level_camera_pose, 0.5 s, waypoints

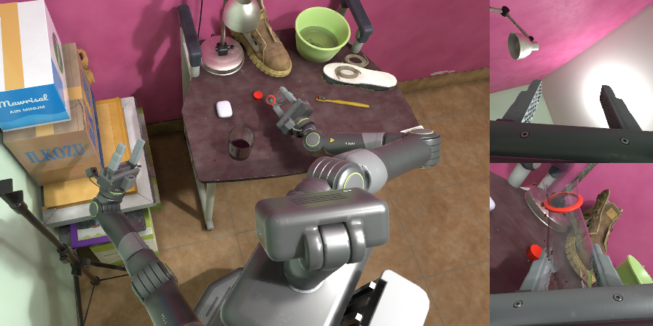R 225 1141 804, -49 14 86, 50 -77 41, 44. L -192 1032 544, 37 -73 58, -45 -69 -57, 70. Camera 1980, 9 89 44, 99 -10 0
R556785451451514586550423541044 L452758386537427558455431443070

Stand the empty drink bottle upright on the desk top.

R561785456469521593587466536041
